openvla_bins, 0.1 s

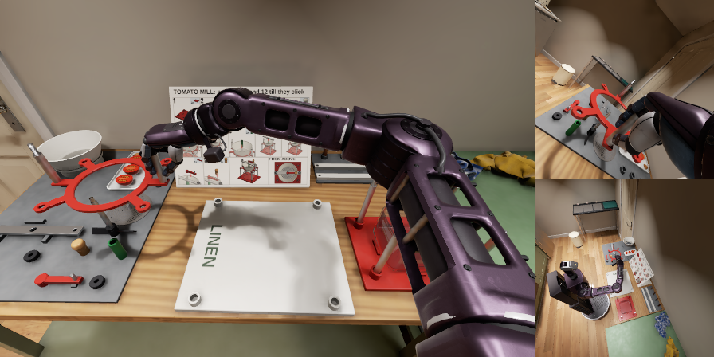R -212 -18 470, -41 68 61, -91 -34 -23, 8, tips 13 26 104, 20 46 105, 6 46 104, -9 36 47, -18 35 43. Base. Head -14 41. Camera 528, 0 -75 -66

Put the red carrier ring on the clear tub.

143 129 128 128 128 128 0 128 128 128 128 128 128 128 128 128 128 128 128 128 128 128 128 128 128 128 128
